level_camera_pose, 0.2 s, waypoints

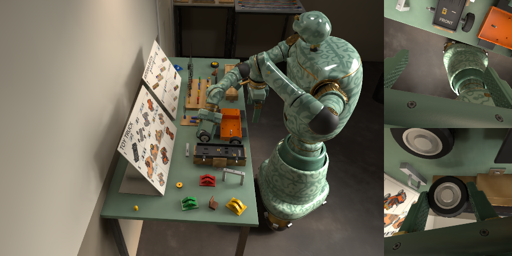R 62 960 1025, -23 69 -69, 96 26 -7, 55. L 245 732 932, 0 100 0, -2 0 100, 110. Base. Camera 1017, 0 66 75, 100 0 0
R515740506477569431596526493055 L561683483500600500498500600110 B500500500

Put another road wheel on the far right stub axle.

R515740506477569431596526494045
